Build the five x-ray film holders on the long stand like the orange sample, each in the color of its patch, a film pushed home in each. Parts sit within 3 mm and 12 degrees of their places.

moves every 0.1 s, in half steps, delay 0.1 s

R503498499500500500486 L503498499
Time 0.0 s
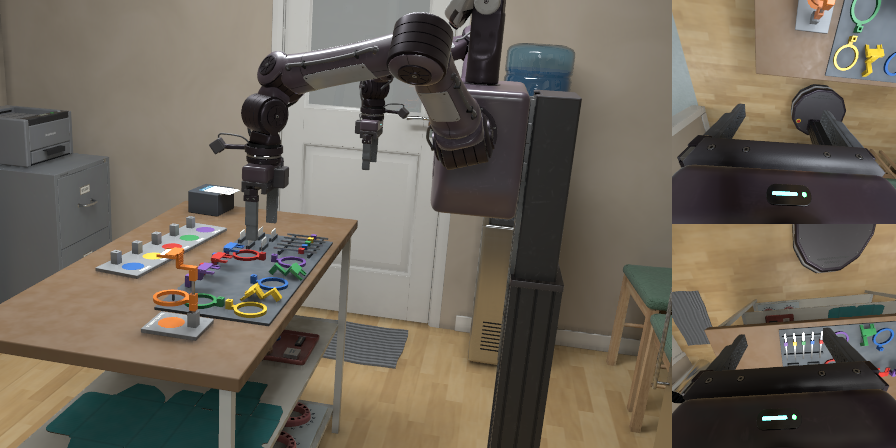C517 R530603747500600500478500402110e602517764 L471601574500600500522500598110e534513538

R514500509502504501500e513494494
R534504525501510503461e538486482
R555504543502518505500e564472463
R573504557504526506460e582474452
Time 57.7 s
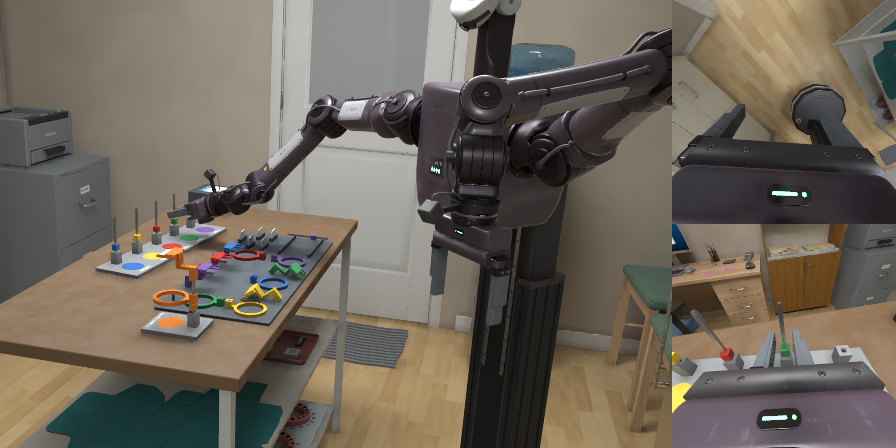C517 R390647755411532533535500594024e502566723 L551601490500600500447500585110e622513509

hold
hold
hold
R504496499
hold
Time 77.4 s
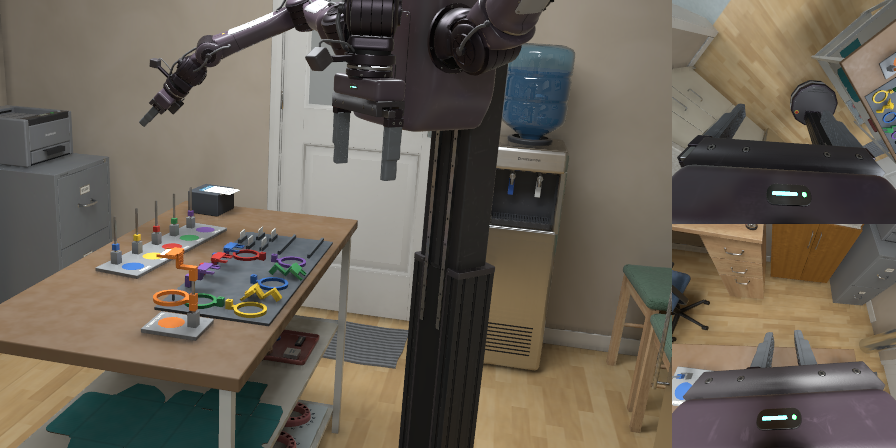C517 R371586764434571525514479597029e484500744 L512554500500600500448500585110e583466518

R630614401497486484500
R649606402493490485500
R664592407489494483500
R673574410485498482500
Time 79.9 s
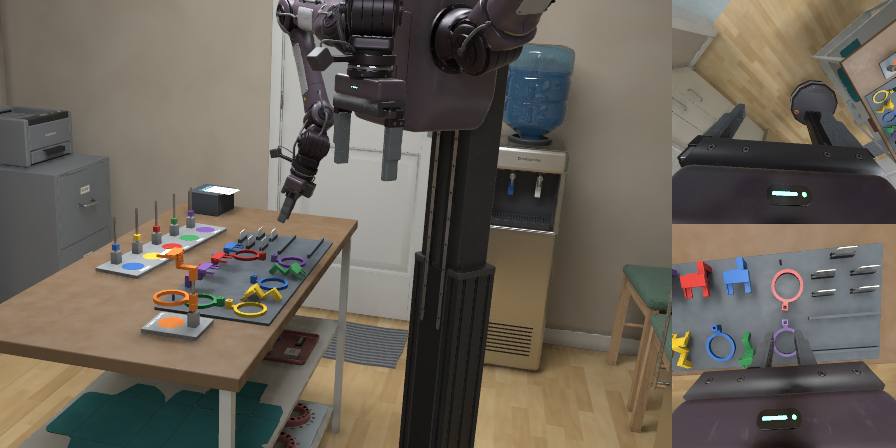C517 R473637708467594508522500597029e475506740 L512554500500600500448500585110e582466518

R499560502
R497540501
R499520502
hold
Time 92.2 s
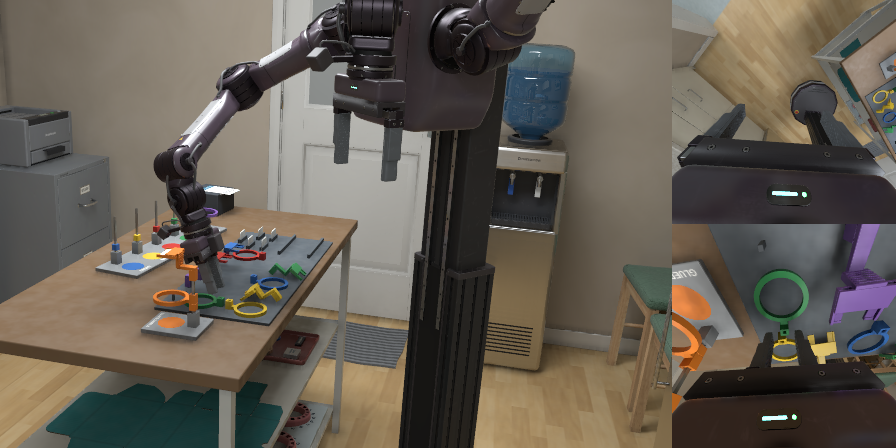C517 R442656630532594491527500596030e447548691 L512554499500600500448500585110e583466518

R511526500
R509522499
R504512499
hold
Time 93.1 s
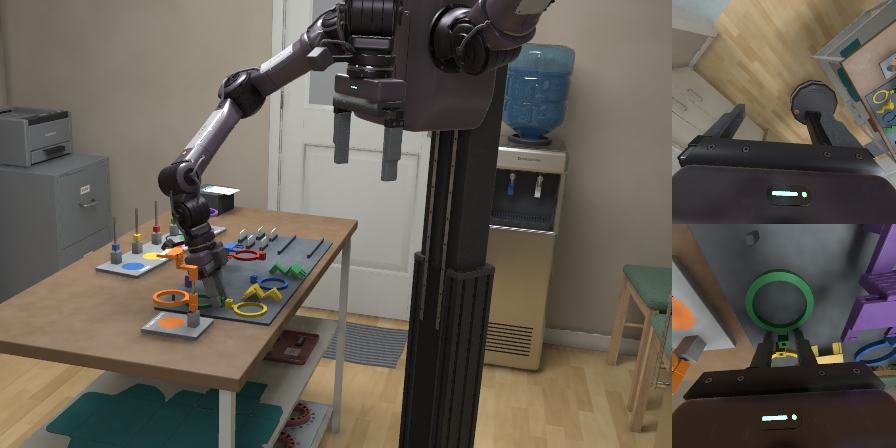C517 R444663630533594491526500596030e448551688 L512554499500600500448500585110e583466518

hold
hold
hold
hold
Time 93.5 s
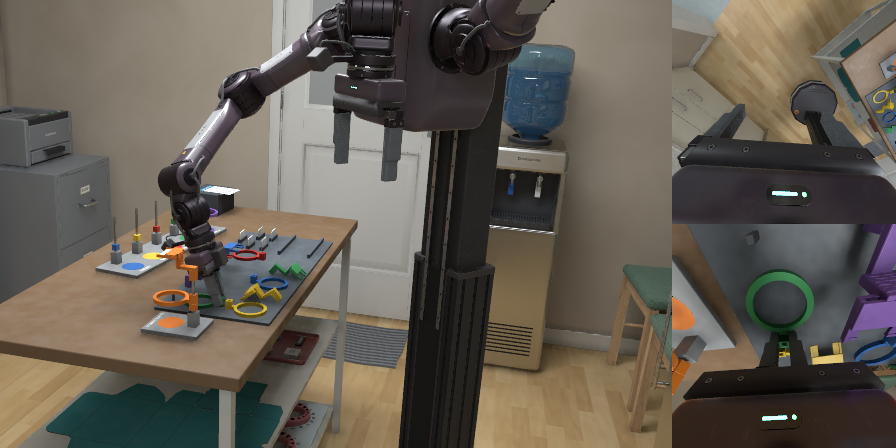C517 R444663630533594491526500596013e448551688 L512554499500600500448500585110e583466518

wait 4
R501500503
hold
hold
R501476503
R501448504
R501424504500502500500
R499414510500506500500e488458540
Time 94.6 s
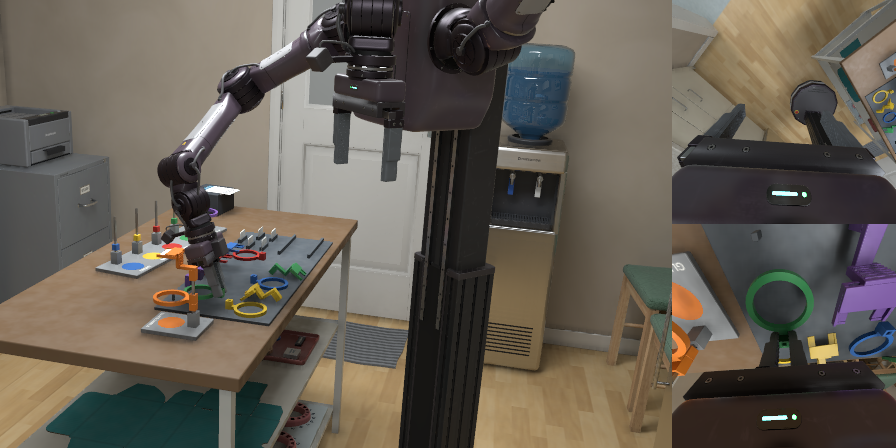C517 R444655631532594491527500596013e447549691 L512554499500600500448500585110e583466518

R489430530498522499500
R482452551498540499500
R476468562499548497500
R474474563500550500500
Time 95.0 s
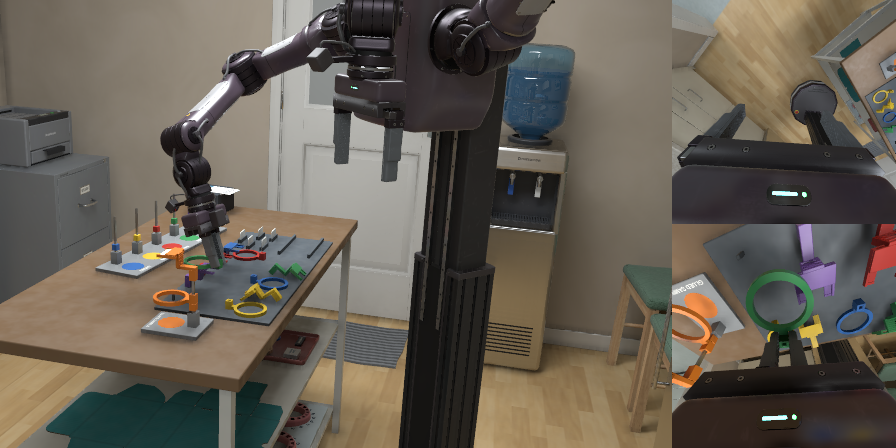C517 R441641638529594484547501588013e448540705 L512554499500600500448500585110e583466518

R474478563500550500500
R474478563498548499500
R474478563500548500500
R474476563500548500500
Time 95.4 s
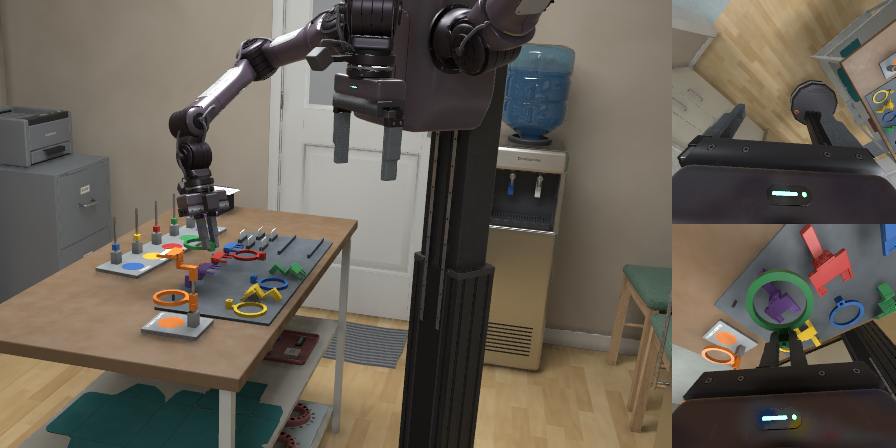C517 R434636652522594473577501564013e455532721 L512554500500600500448500585110e583466518

R474478563500548500500
R474480563500548500500
R474480563498550499500
R474480563498550499500
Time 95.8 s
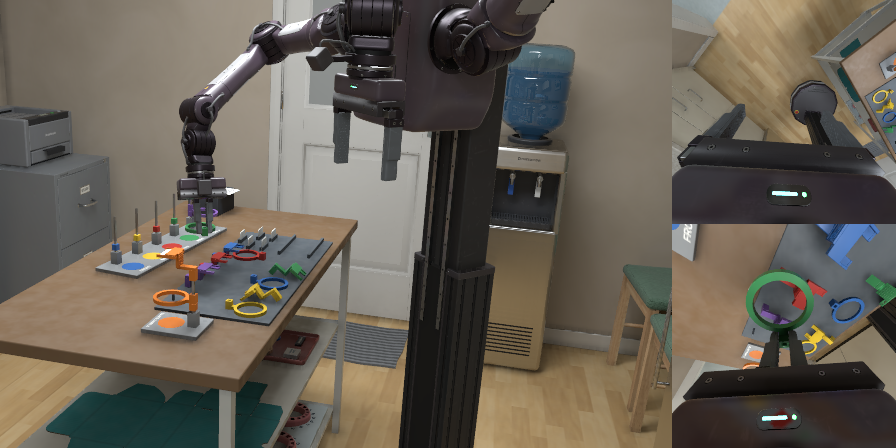C517 R428632666511594468595500531013e462522731 L512554500500600500448500585110e583466518

R474482563499548502500
R473484565499548502500
R473486565500548500500
R473486565500548500500
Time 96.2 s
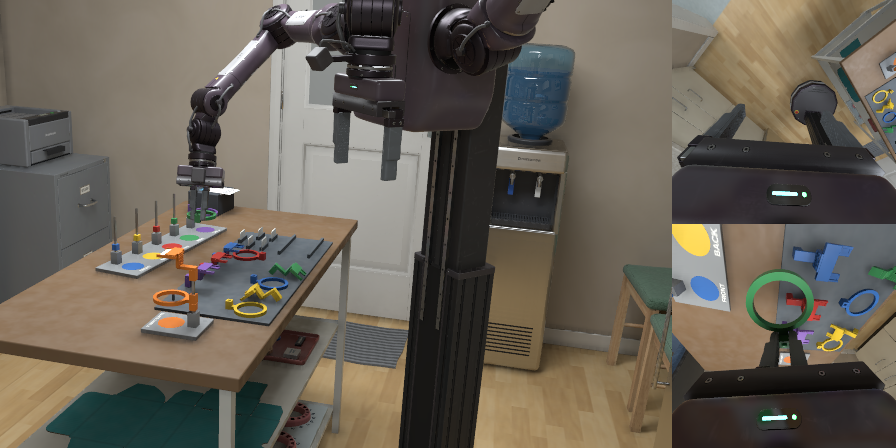C517 R421628681497594465600501493013e468511736 L512554500500600500448500585110e583466518

R473486565500548500500
R474486567500548500500
R474488567500550500500
R474488567500550500500
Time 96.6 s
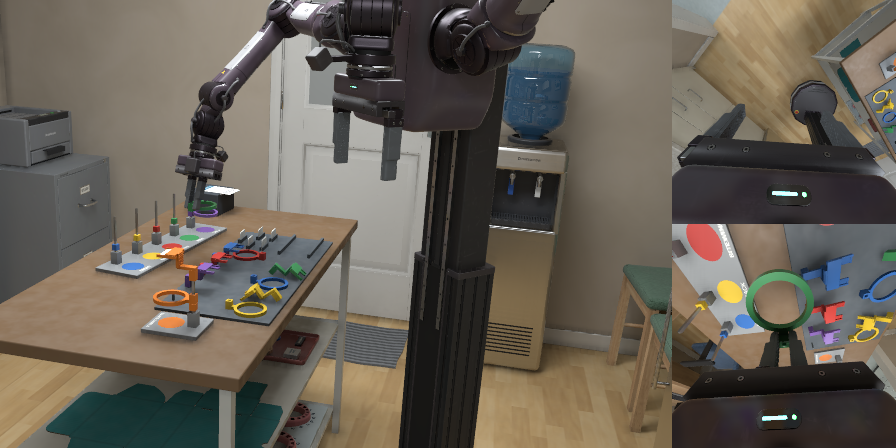C517 R415625695485594469590500457013e472504739 L512554500500600500448500585110e583466518

R474488567500548500500
R474488567500548500500
R474490567500548500500
R476490568502548501500
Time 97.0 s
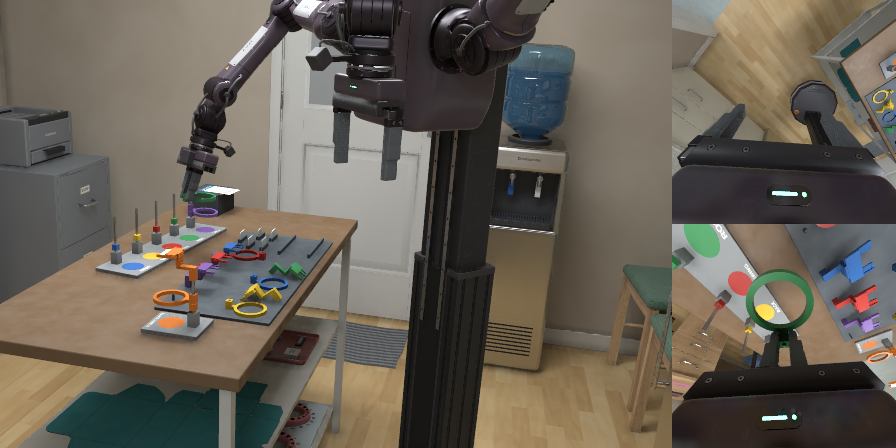C517 R409623711475594476568500426013e474500740 L512554500500600500448500585110e583466518

R474492567502550501500e509504505
R476494568500550500500
R476494568499548502500
R478496569500548500500
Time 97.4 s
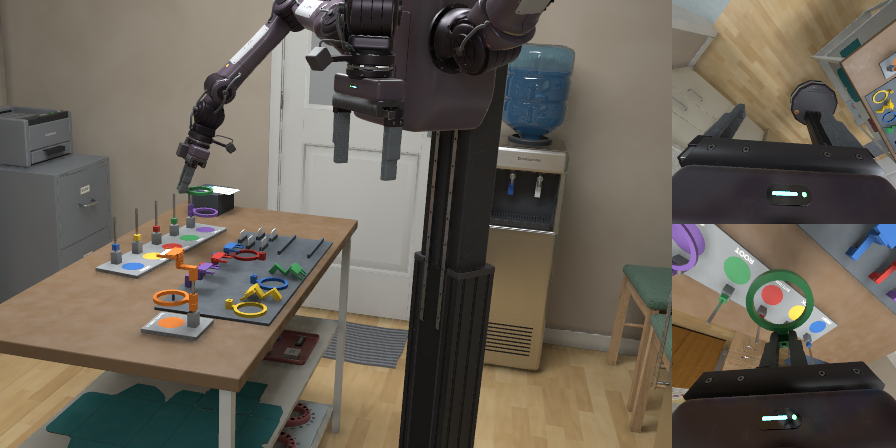C517 R403622726468594488535500406013e476500740 L512554500500600500448500585110e583466518

R477496566500548500500
R477496566500548500500
R478494569500550500500
R478496569500548500500
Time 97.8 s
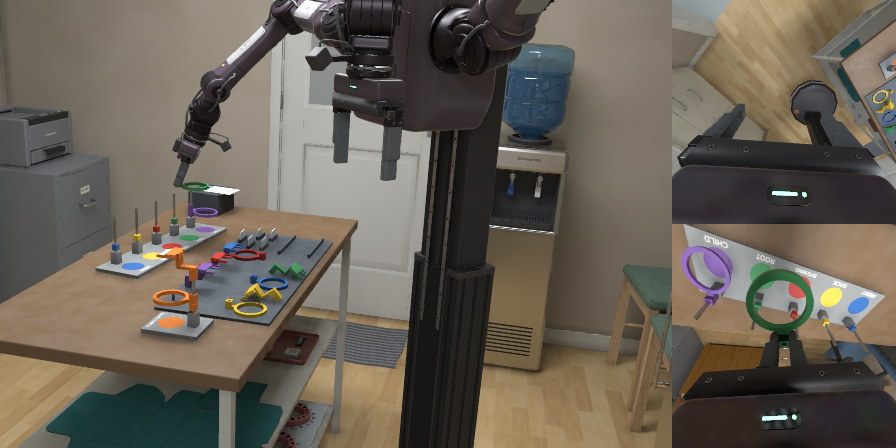C517 R397621741466594500498499400013e475502740 L512554500500600500448500585110e583466518

R480502563500544500500
R485512554502540501500
R493526532502524501500
R499534510
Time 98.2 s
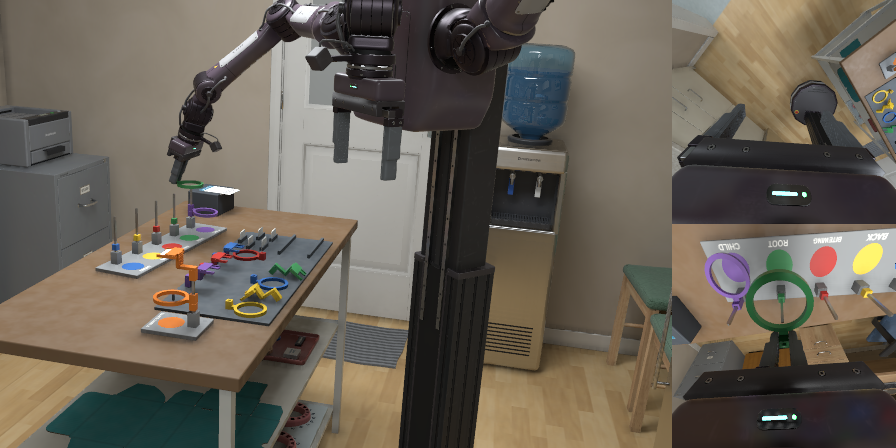C517 R392624754467594511467500406013e472507739 L512554500500600500448500585110e583466518

R502522501500502500500
hold
hold
hold
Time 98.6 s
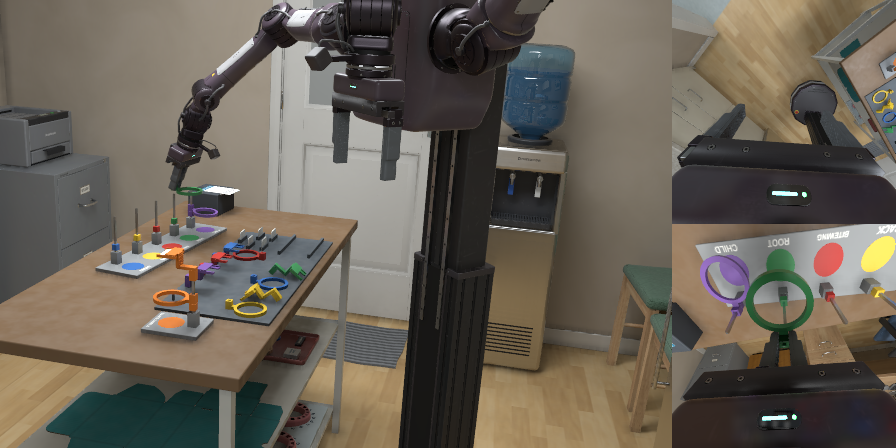C517 R392628755468594512465500406013e469510737 L512554500500600500448500585110e583466518

hold
hold
R503496497
hold
hold
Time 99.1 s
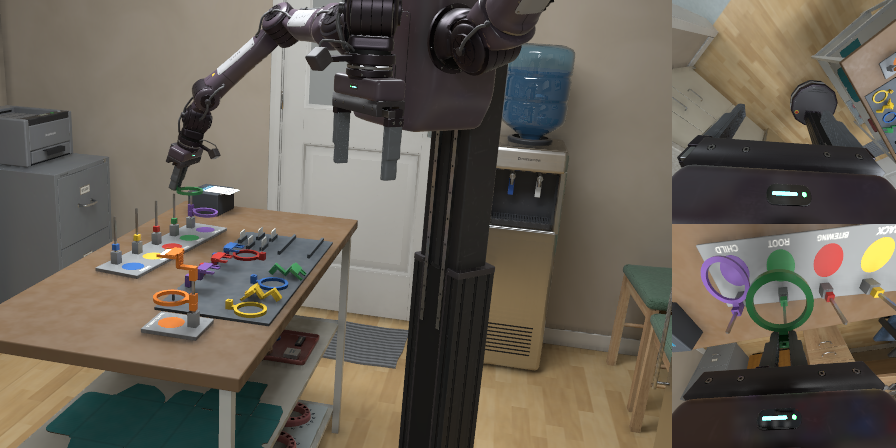C517 R392628755468594512465500406013e469510737 L512554500500600500448500585110e583466518

hold
hold
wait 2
R501508496
R499520496500498500500
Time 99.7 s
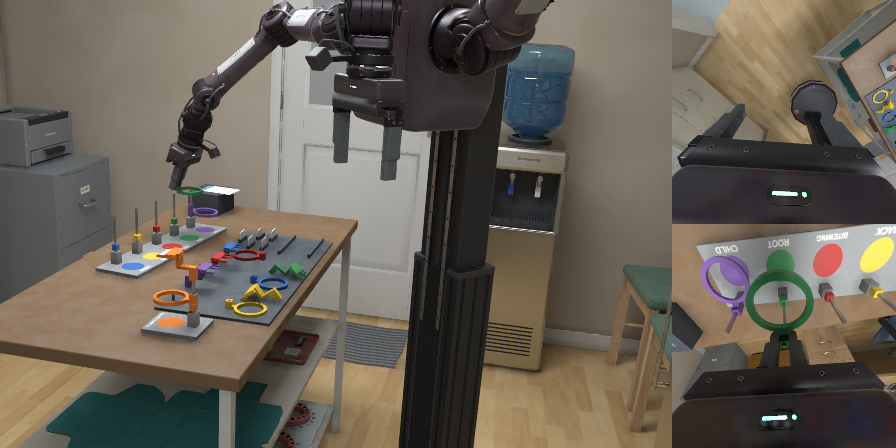C517 R392628755468594512465500406013e469510737 L512554500500600500448500585110e583466518

R501522498
R501522498500500500500
R503530499
R504542499
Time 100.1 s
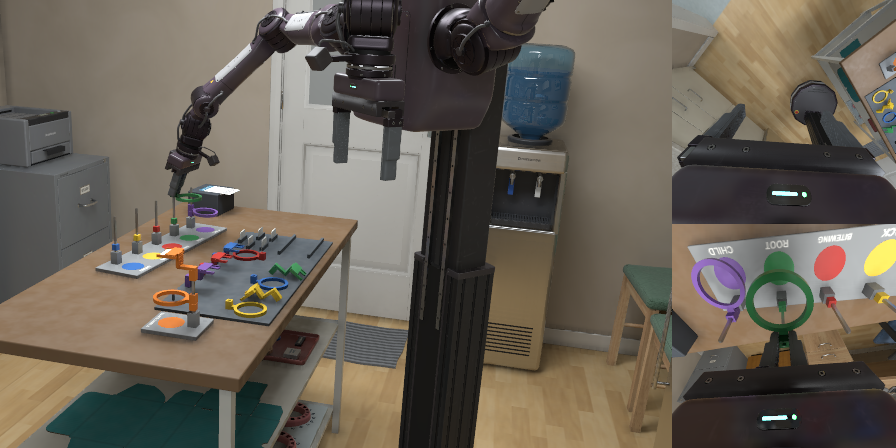C517 R392634754468594511466500406013e467514736 L512554500500600500448500585110e583466518

R504550499
R504554499
R503546499
R503534499
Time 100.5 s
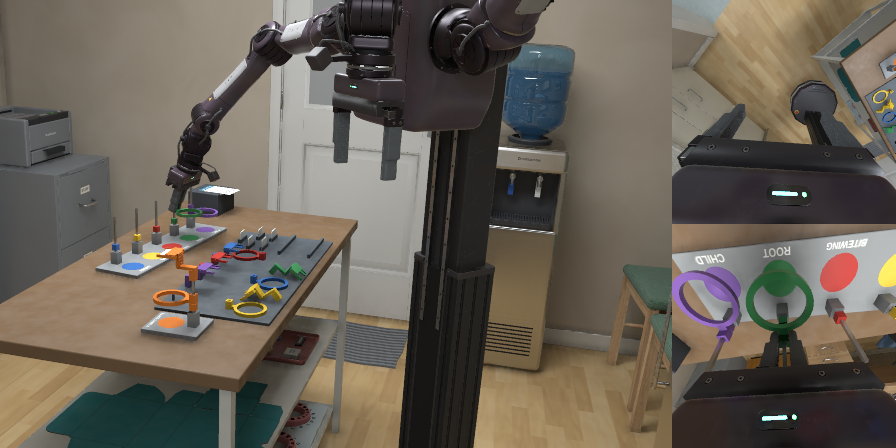C517 R392645754468594511466500406013e464522732 L512554500500600500448500585110e583466518

R504518499
hold
hold
hold
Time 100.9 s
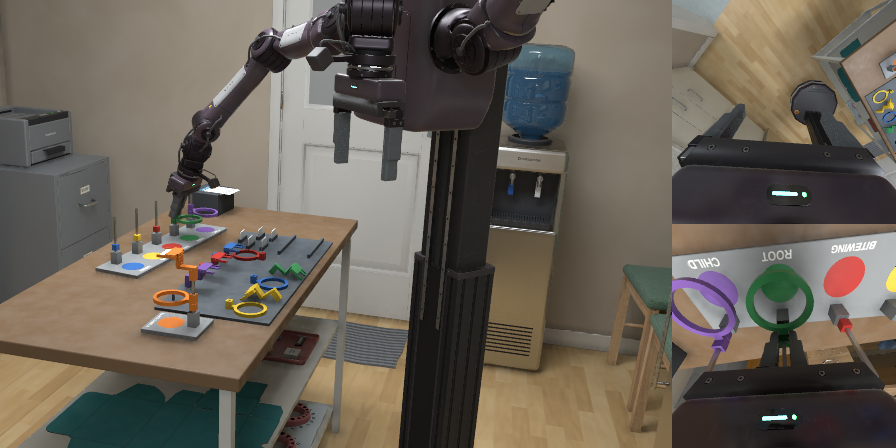C517 R392649754468594512465500406013e463526730 L512554500500600500448500585110e583466518

R503500499500500500517
hold
hold
hold
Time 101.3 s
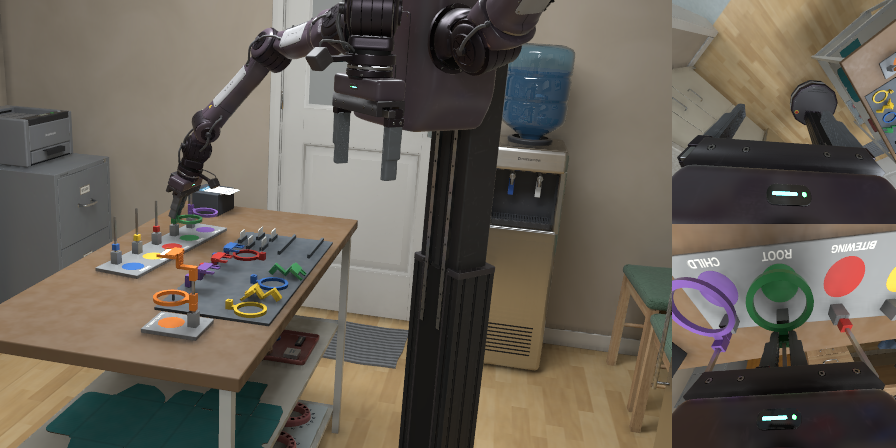C517 R392649754468594512465500406018e463526730 L512554500500600500448500585110e583466518

hold
hold
hold
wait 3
R502468501
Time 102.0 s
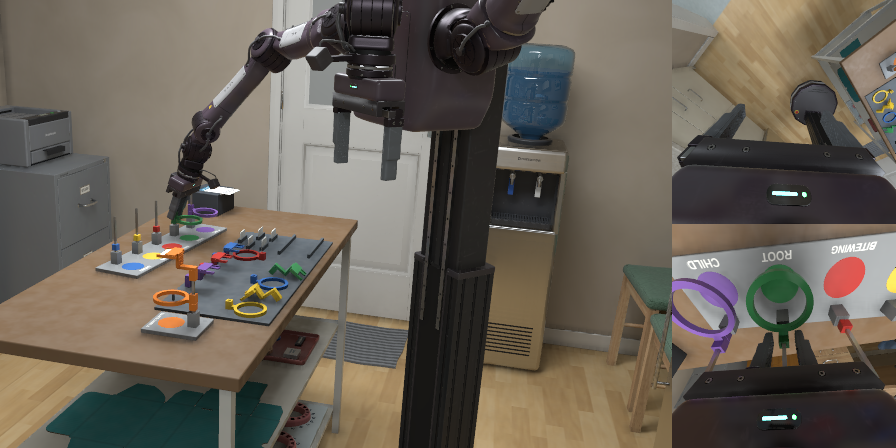C517 R392649754468594512465500406030e463526730 L512554500500600500448500585110e583466518

R503436499
R510410497499500497500
R524404487498500493500
R556436467495502485500
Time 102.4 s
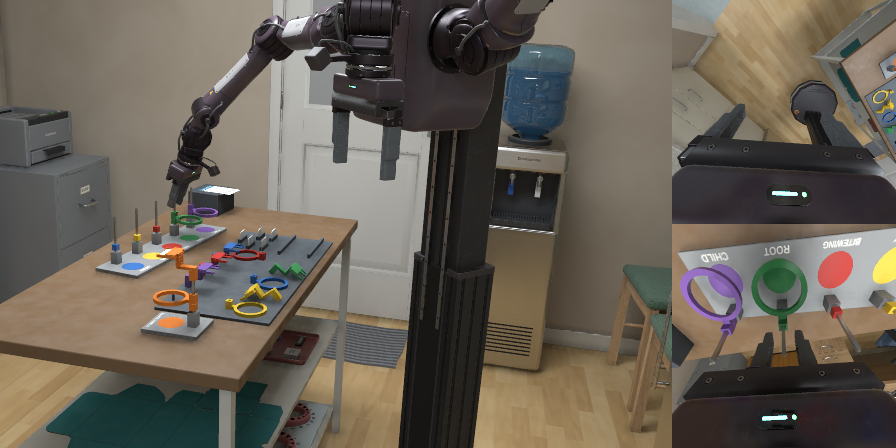C517 R393637754469594511465500406030e466516735 L512554500500600500448500585110e583466518

R590478442490502475500
R606502433487502470500
R610510435486502468500
R610518435486502468500
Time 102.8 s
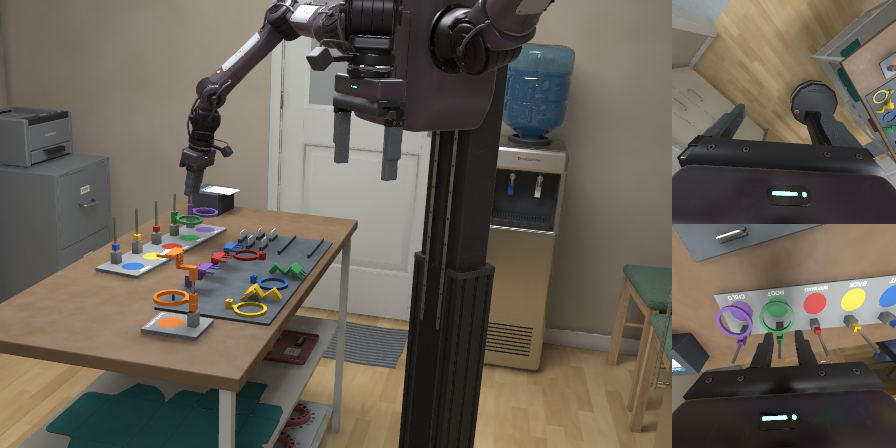C517 R406629745481598507464500407030e472505739 L512554500500600500448500585110e583466518

R610522433488502468500
R610526433488502468500
R608530434487502470500
R605534437487502470500
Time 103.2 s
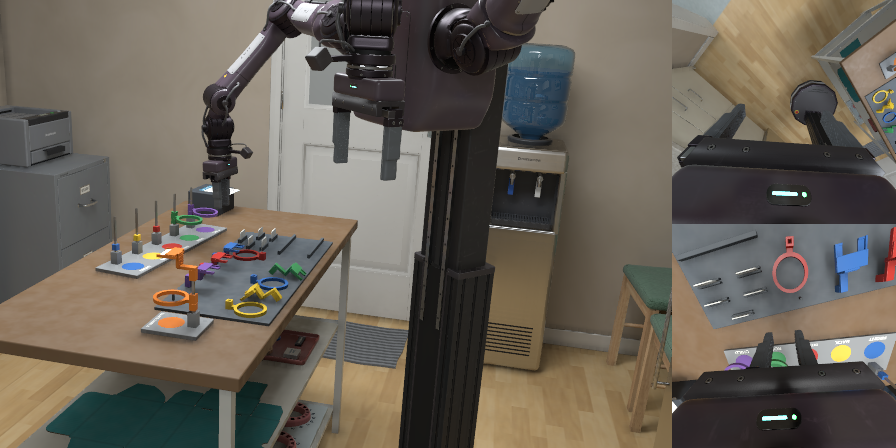C517 R433634729508600496462499407030e472504739 L512554500500600500448500585110e583466518

R599536441489502471500
R580544452491502478500
R559550464493502485500
R534550480
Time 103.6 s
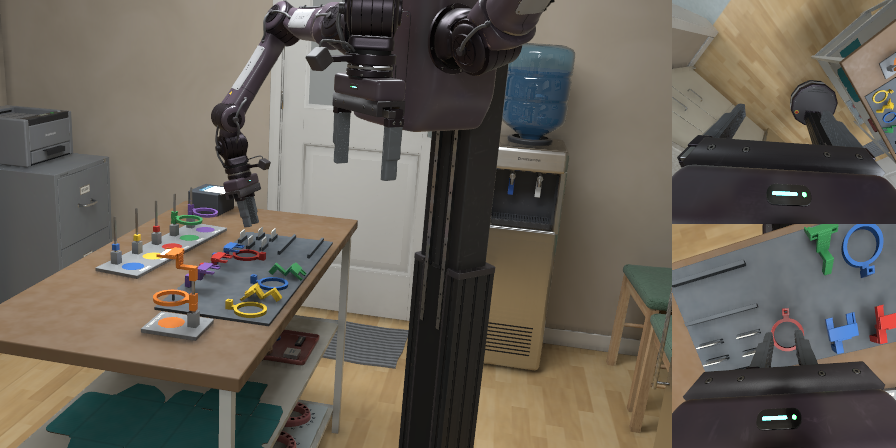C517 R454643716528595488461500408030e469511737 L512554500500600500448500585110e583466518

R515542493
R504524499500500500500
hold
R502498501
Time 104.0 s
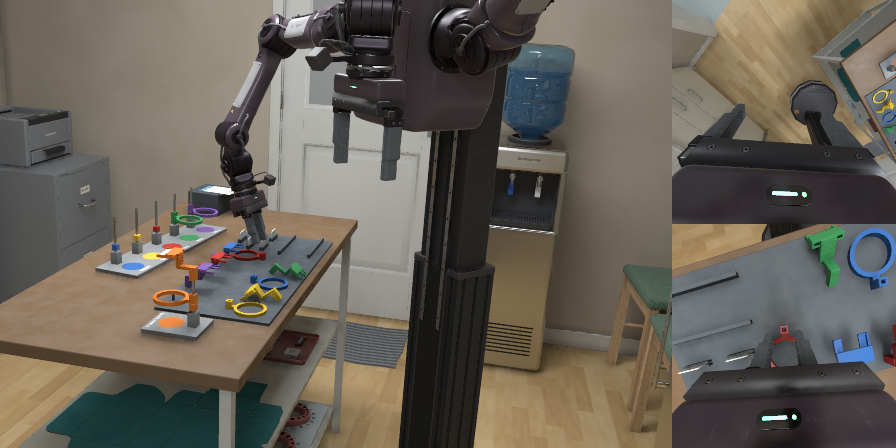C517 R458652713532594486460500408030e467518735 L512554500500600500448500585110e583466518

hold
R503502499
R503518499
R505532498500498500500
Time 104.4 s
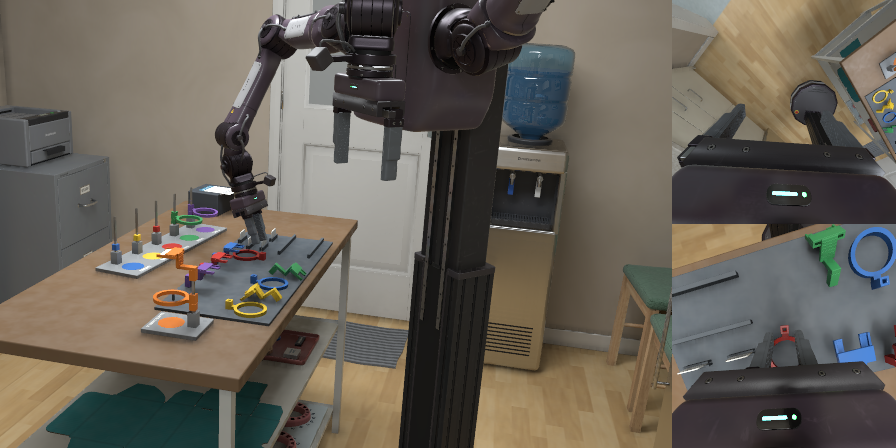C517 R458652713532594486460500408030e467518735 L512554500500600500448500585110e583466518

R508534496
R510528497e489522488
R511524498e488518487
R508520496500500500500
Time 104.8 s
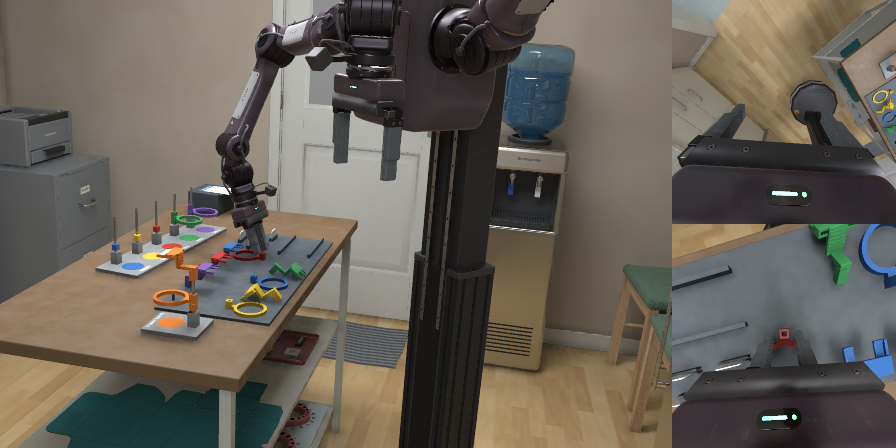C517 R460659713532594486461500408030e465524733 L512554500500600500448500585110e583466518

R507512498
hold
hold
R502498501500500500470
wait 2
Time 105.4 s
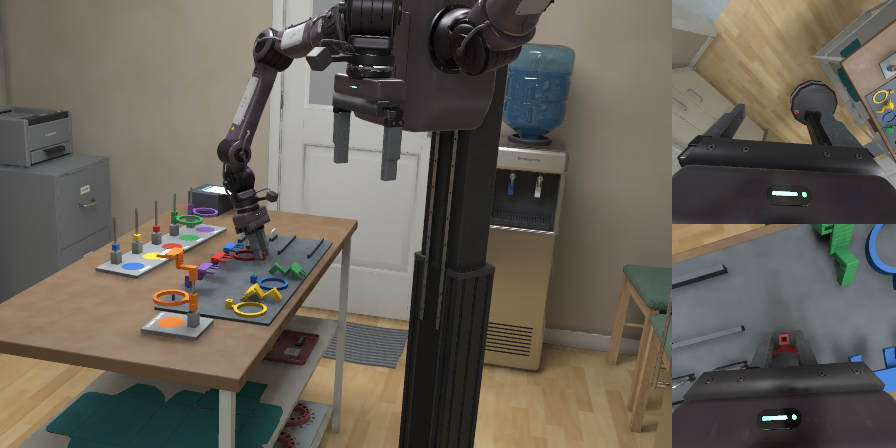C517 R461662712532594486461500408030e464526731 L512554500500600500448500585110e583466518

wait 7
R502500501
hold
hold
R502474501
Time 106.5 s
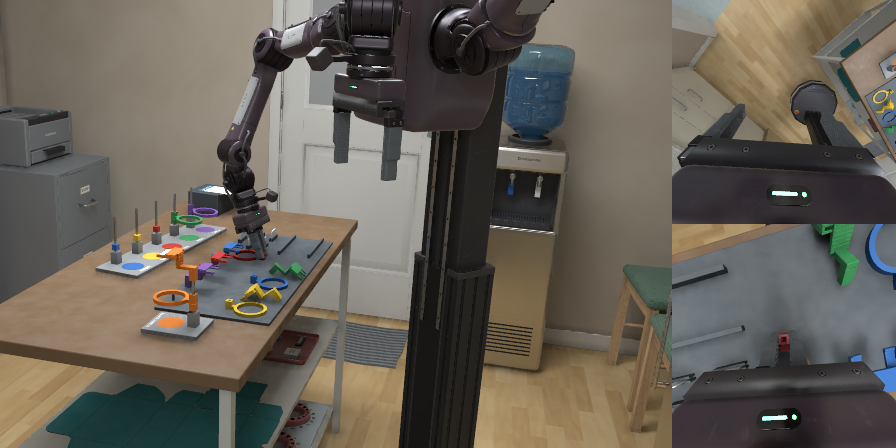C517 R460662712532594486461500408013e464526731 L512554500500600500448500585110e583466518

R500448500
R492434504500490500500
R487434506500476500500
R476448509500464500500
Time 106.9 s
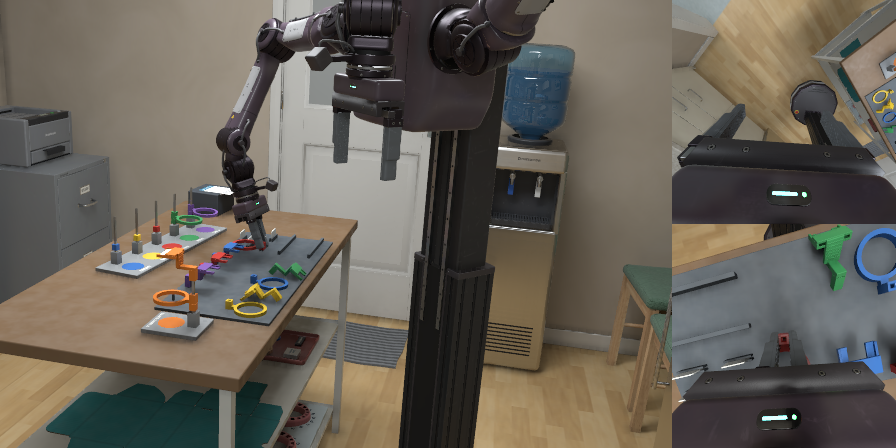C517 R460653713533594488464500407013e466519734 L512554500500600500448500585110e583466518

R468464512500454500500
R463470515500450500500
R461470516500450500500
R462470517500450500500
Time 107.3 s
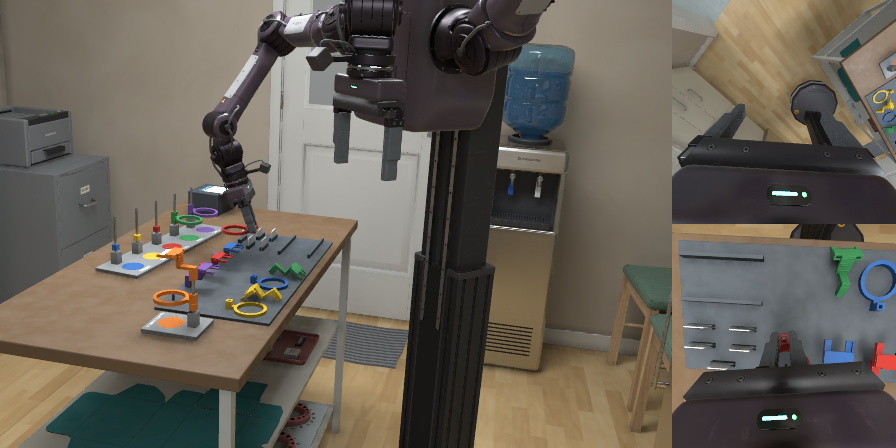C517 R453644715535594498496500400013e466516735 L512554500500600500448500585110e583466518

R463470515500450500500
R463470515502450501500
R461470514502450501500
R462472512500450500500
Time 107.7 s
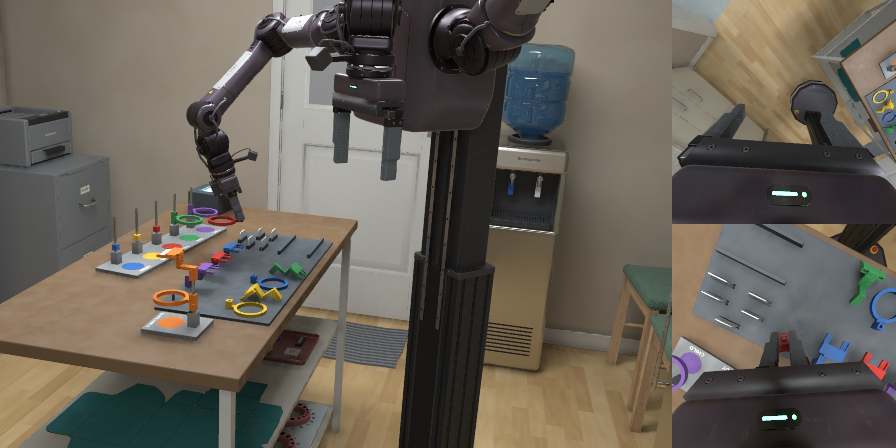C517 R443637719533594512534500406013e465517734 L512554500500600500448500585110e583466518

R462476512500450500500
R461478514500452500500
R461476514500450500500
R461478514502450501500
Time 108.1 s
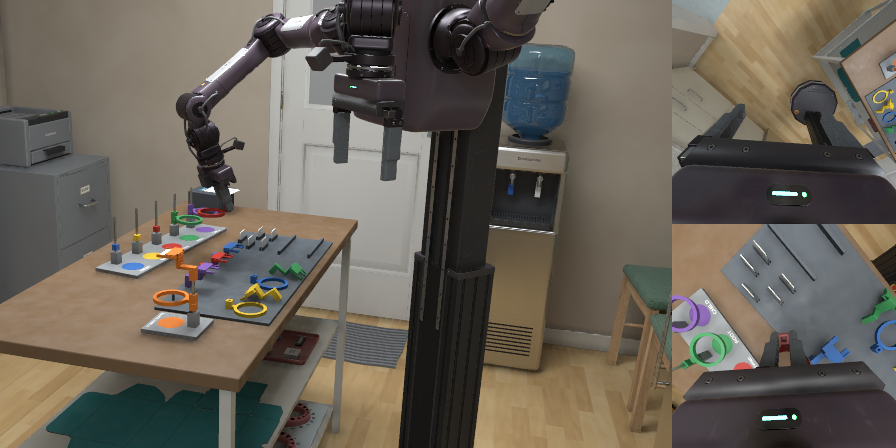C517 R434632722526594523567499426013e464517733 L512554500500600500448500585110e583466518

R459480513501450503500
R460482511499450502500
R460482511500450500500
R458482511500450500500
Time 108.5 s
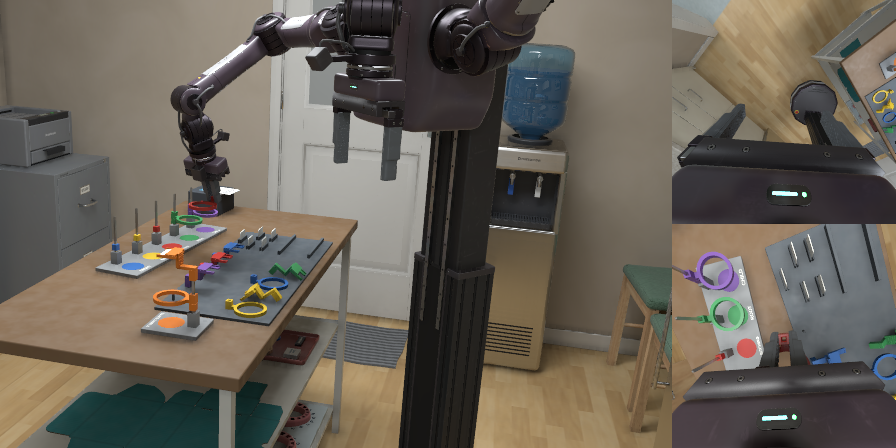C517 R425627725515594531590500457013e464516733 L512554500500600500448500585110e583466518

R458484511500450500500
R460484511500450500500
R460486511499450502500
R461488510499452502500
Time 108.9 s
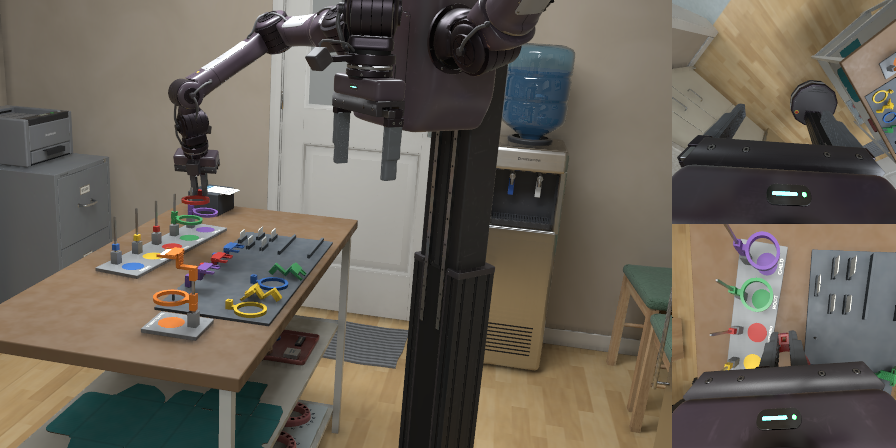C517 R415624727502594534600499495013e464515734 L512554500500600500448500585110e583466518

R461488510500450500500
R459490509500450500500
R459492509499450502500
R461492508499450502500
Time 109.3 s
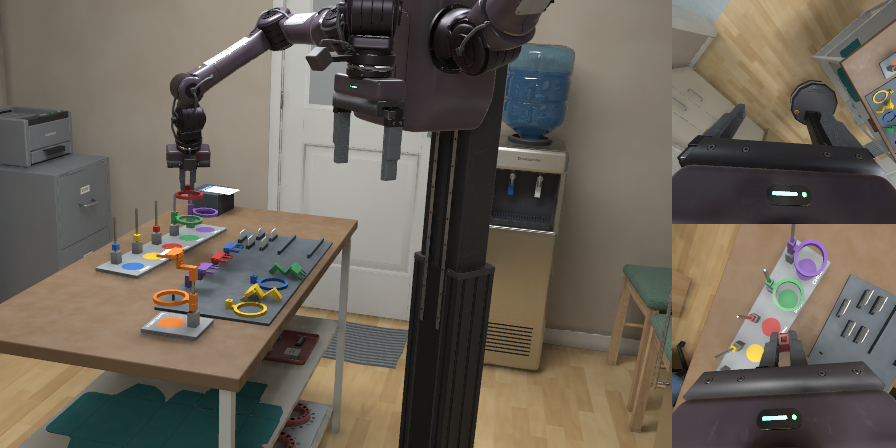C517 R405622729489594532595500533013e466513735 L512554500500600500448500585110e583466518

R461494508500450500500
R459494507502450501500
R459494507499450502500
R462494506499450502500
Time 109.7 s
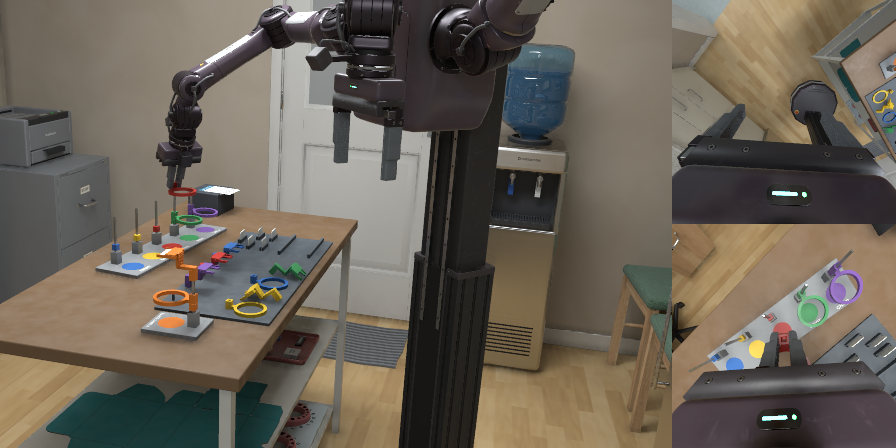C517 R395621731478594526575500566013e467511736 L512554500500600500448500585110e583466518

R462496506500450500500
R465502505500452500500
R469510504499460502500
R482526502499476502500
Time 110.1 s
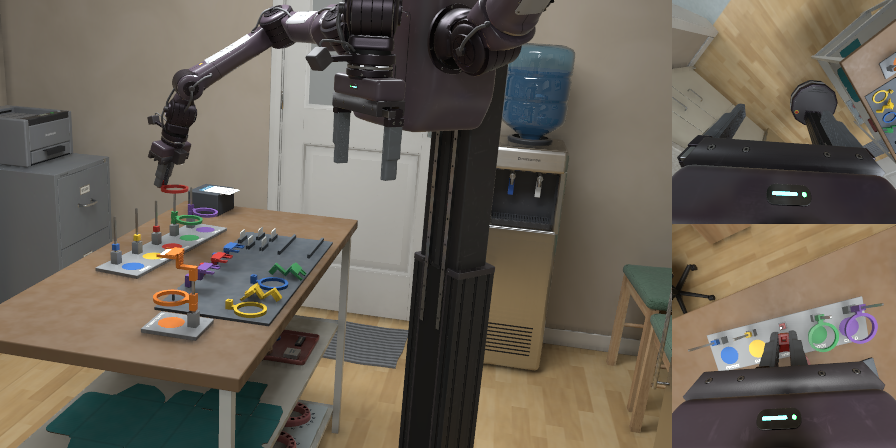C517 R386621733470594515545500589013e467512736 L512554500500600500448500585110e583466518

R496536501500490500500
R503524499
hold
hold
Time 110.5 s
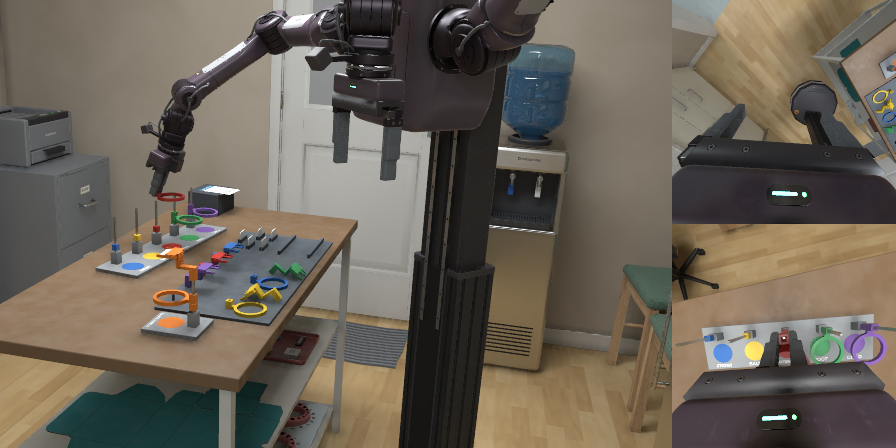C517 R383627733468594511535500594013e465515734 L512554500500600500448500585110e583466518

hold
hold
hold
hold
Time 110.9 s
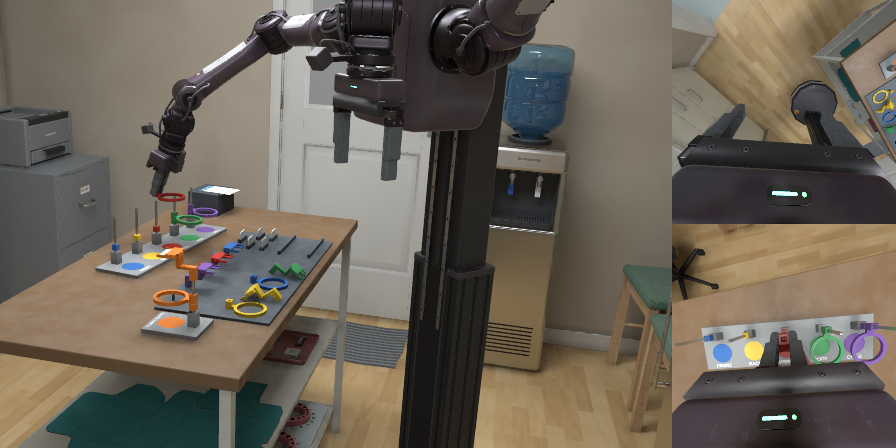C517 R384627733468594512535500594013e465515734 L512554500500600500448500585110e583466518

hold
hold
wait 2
R503508497
R503518497
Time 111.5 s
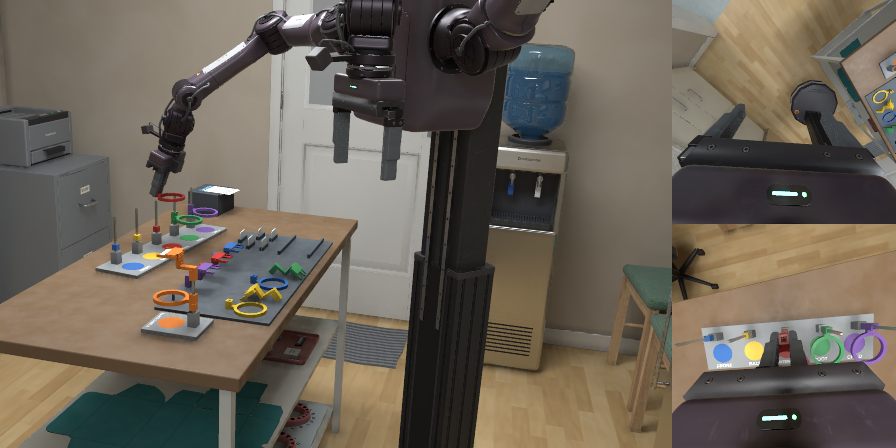C517 R384627733468594512535500594013e465515734 L512554500500600500448500585110e583466518

R503522497502498501500
R503522499
R503530499500500500500
R503542499e479526480
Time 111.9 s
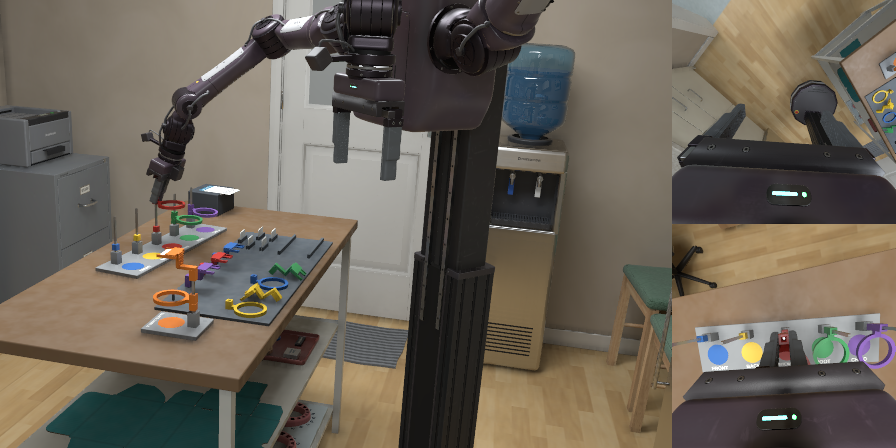C517 R384633733468594512534500594013e463518733 L512554500500600500448500585110e583466518

R503552499e478526473
R500550500e481532474
R504546499
R504536499
